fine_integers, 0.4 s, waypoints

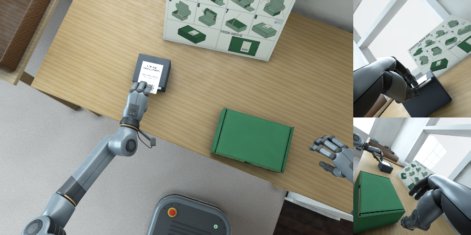R 545 -244 947, 18 39 -90, 58 70 42, 53, tips 17 12 124, 27 81 125, 6 82 124, -16 83 121. L 604 350 848, 70 5 -71, -71 -5 -71, 2, tips 16 -37 124, 24 -55 126, 6 -55 125, -13 -53 121. Base. Camera 381 167 1888, 15 5 -99, 30 -95 0
54458,-24424,94690,9948,28578,6862,5344,1668,1175,12361,2670,8138,12462,560,8201,12424,-1578,8253,12091,60419,34976,84753,-18168,16874,-6997,204,1630,-3666,12407,2418,-5505,12555,560,-5533,12541,-1306,-5263,12138,0,0,0

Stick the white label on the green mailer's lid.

54522,-24384,94663,9950,28582,6859,5344,1656,1166,12363,2651,8136,12462,560,8212,12443,-1598,8334,12086,60442,34994,84624,-18277,16990,-6846,0,1837,-5142,11894,2317,-4545,12205,560,-4936,12286,-1277,-4941,12107,4,0,2
